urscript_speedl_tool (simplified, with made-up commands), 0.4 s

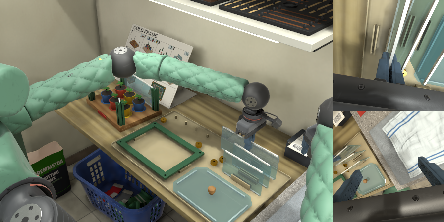R 379 612 674, 15 94 31, 39 23 -89, 110. L 288 812 1012, 2 100 2, -73 2 -68, 3. Base. Camera 920, 0 55 84, 100 0 0

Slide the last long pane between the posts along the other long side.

right: speedl(in_tool([0.000, 0.000, 0.000, 0.00, 0.00, 0.00]), a=5)
right: rq_move(0)
left: speedl(in_tool([0.001, -0.001, -0.020, 0.00, 0.00, 0.00]), a=5)
left: rq_move(255)
set_base([0.000, 0.000, 0.000])
